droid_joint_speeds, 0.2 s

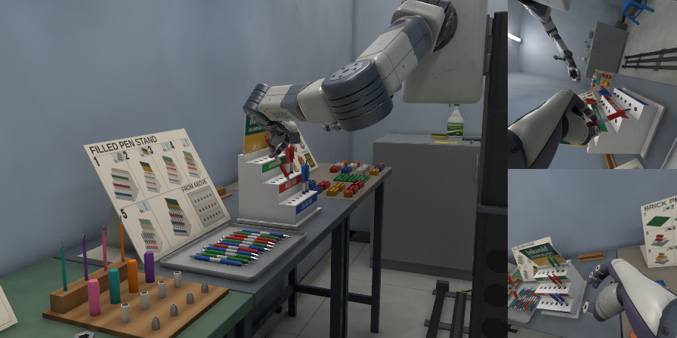R joints 14 97 -56 129 -119 -6 -103, 389 -250 1072, 5 82 -57, 99 -11 -8, 30, tips 15 24 124, 24 69 126, 7 69 125, -10 40 66, -22 39 60. L joints 18 64 -37 116 -66 46 73, 432 163 1037, 48 -42 -77, 40 89 -24, 0, tips 15 -36 125, 16 -58 126, 7 -43 71, -10 -40 64, -21 -40 58. Torso joints 844. Base. Camera -65 1373 1221, 41 -89 -17, -91 -42 -1

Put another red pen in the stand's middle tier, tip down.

[0.00, 0.00, 0.00, 0.00, 0.00, 0.00, 0.00, 0.68, 0.000, 0.000, 0.000, 0.000, 0.000, 0.000, 0.000, 0.000, 0.000, 0.000, 0.000, 0.000, 0.000, 0.000, 0.000, 0.25, -0.70, -0.30, 0.04, -0.67, -0.14, -0.54, 1.00, 0.000, 0.000, 0.000, 0.000, 0.000, 0.000, 0.000, 0.000, 0.000, 0.000, 0.000, 0.000, 0.000, 0.000, 0.000, 0.000, 0.000, 0.000, 0.00]
